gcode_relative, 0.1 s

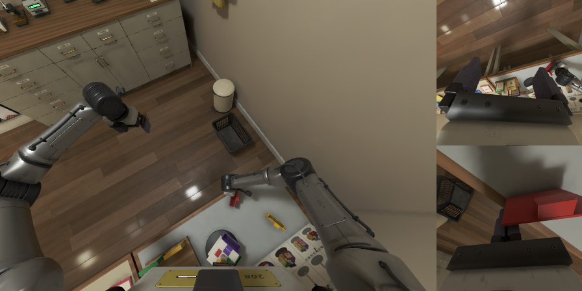R 300 -85 48, -5 -20 -98, -97 22 0, 2. L 494 325 443, 0 0 -100, 0 -100 0, 94. Base. Camera 215 0 984, 35 0 -94, 0 -100 0

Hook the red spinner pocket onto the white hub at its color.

T1 G91 G1 X0.0 Y0.0 Z4.0 A0.0 B0.0 C0.0 S0.0
